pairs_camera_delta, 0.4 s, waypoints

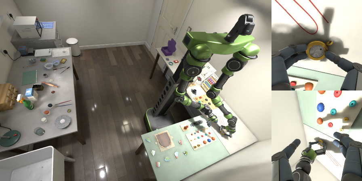R 845 395 1269, 37 87 33, -42 -16 89, 90, tips 0 -54 145, 12 53 147, -12 53 147. L 1018 494 1390, -14 58 80, 52 73 -44, 41, tips 0 28 127, 12 -31 132, -12 -30 131. Base. Camera 1342, 14 -59 -80

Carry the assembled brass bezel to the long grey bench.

R: position x=+0 y=-1 z=+0 grip=+1 thumb thumb_x=+0 thumb_y=+0 thumb_z=+0 index index_x=+0 index_y=+0 index_z=+0 middle middle_x=+0 middle_y=+0 middle_z=+0 | L: position x=-1 y=+1 z=+1 rotation rx=-0.1 ry=+0.3 rz=+0.2 grip=-15 thumb thumb_x=+0 thumb_y=-18 thumb_z=-9 index index_x=+0 index_y=+16 index_z=-6 middle middle_x=+0 middle_y=+16 middle_z=-7 | base forward=+0 left=+0 turn_left=-0.1
